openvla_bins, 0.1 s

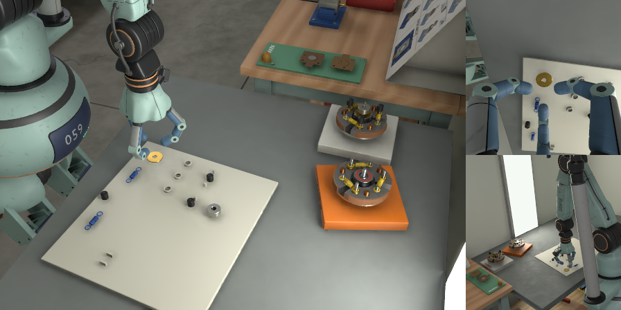R -164 -17 1029, 0 74 67, 68 49 -55, 38, tips 0 -27 132, 23 14 133, -23 13 133. Base. Camera 717, 0 -74 -67

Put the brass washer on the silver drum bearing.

129 129 130 128 126 127 68 128 128 128 128 128 128 128 128 128 128 128 128
